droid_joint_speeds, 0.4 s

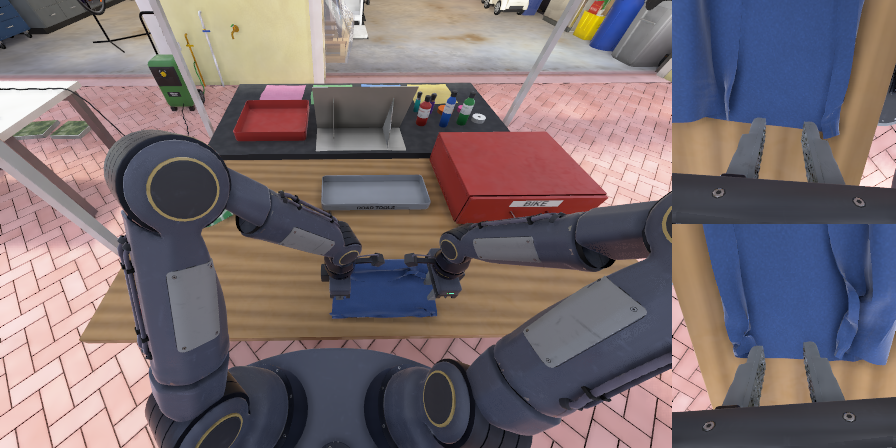R joints 12 17 5 131 -38 36 -65, 326 -257 56, 0 0 -100, 100 0 0, 33. L joints -36 41 4 117 -29 39 -26, 327 -11 57, 0 0 -100, -100 0 0, 31. Torso joints 465. Base. Head 0 52. Camera 48 -1 693, 62 0 -78, 0 -100 0

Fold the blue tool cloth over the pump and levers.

[-0.07, -0.10, -0.05, 0.30, -0.16, -0.16, 0.22, 0.67, -0.19, -0.01, -0.02, 0.21, -0.02, -0.15, 0.24, 0.68, 0.000, 0.000, 0.000, 0.000, 0.00, 0.00]
